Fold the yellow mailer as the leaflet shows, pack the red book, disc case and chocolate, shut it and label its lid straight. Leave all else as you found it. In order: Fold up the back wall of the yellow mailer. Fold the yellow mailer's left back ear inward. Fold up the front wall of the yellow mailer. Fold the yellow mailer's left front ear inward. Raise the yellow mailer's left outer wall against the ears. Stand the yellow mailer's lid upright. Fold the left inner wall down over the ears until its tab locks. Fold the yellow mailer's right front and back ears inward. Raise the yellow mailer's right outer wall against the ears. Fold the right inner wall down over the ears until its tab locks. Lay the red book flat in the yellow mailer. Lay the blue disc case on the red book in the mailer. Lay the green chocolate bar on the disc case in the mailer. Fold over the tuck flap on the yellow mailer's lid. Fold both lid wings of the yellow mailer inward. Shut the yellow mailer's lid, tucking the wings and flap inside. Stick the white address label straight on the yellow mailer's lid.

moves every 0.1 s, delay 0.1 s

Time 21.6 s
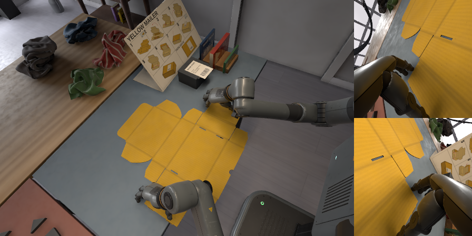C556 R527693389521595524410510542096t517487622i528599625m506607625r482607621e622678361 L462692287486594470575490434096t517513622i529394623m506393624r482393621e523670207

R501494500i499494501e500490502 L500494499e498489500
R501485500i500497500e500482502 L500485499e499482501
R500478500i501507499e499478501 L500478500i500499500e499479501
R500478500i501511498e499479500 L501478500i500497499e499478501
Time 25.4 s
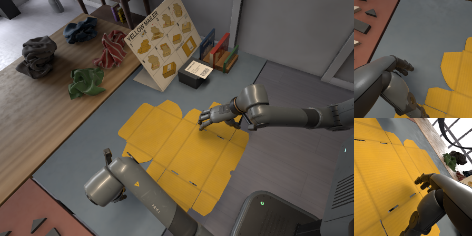C556 R523685356505600508401505511096t517474616i531619615m506620616r481620613e627670352 L443674304549576542579440516096t517513622i529394623m506393624r482393621e513655244

R498502486497496501500 L493499506507485492500
R498501486498496502500 L493498506507485492500
R499502485498496502500 L493498505506485491500
R499502485497496502500 L493498506506485491500
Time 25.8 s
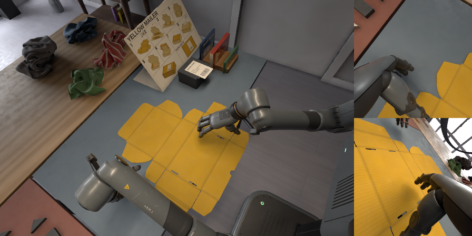C556 R522686350503600505400503505096t517474616i531619615m506620616r481620613e628671350 L439673307547565560565429526096t517513622i529394623m506393624r482393621e512653249

R498502486497496502500 L493499506506485492500
R498502486497496502500 L493499506506485492500e499498503
R498502485497496501500 L493499506506485491500e497498496
R498502485497496501500 L493498505506485491500e497498497
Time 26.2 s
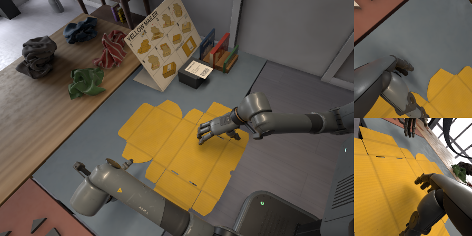C556 R522687343500600500400500499096t517474616i531619615m506620616r481620613e629671349 L436672311539552576548418531096t517513622i529394623m506393624r482393621e512652252

R498502485497496502500 L494498505506486491500e500499502
R498502485497496502500 L494498507507486492500e500500501
R498502486497496502500 L494498508507485492500e500501498
R498502486498496502500 L494499507506485491500e501501500
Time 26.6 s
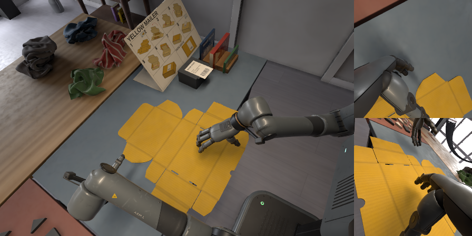C556 R521688336498600496400497492096t517474616i531619615m506620616r481620613e629672347 L432671314527539588529409531096t517513622i529394623m506393624r482393621e512652251

R498503486498496502500 L494502508506485491500e502502500
R498506487497496502500 L496506512506486492500e503503499
R499511491498498502500 L499517517504491495500e503503499
R500514496499500504500 L503524520e501502498
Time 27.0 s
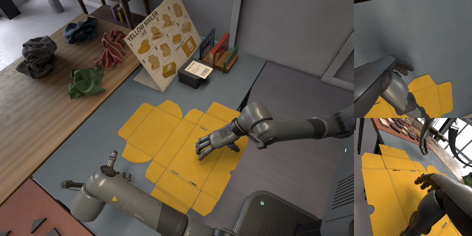C556 R520690330495600492401494486096t517474616i531619615m506620616r481620613e630672346 L429671318511527596509404526096t517513622i529394623m506393624r482393621e512652251

R500513499498500508500 L503517513500499500500e500501497
R500510499498500512500 L501506504e500501499
R501509499498501514500
R501509499499501514500 L501499501
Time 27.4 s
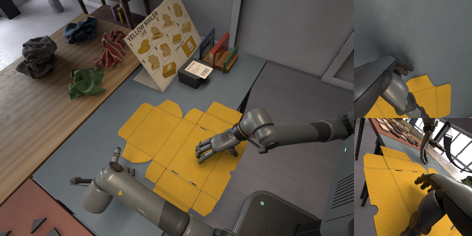C556 R519695328484598489402482487096t517473615i531619615m506620616r481620613e637672343 L429678324508526596507404526096t517513622i529394623m506393624r482393621e512653250

R500506500499501509500 L503499510
Rt500501500 L505500519
L507501523e500497506
L507500524e498497502
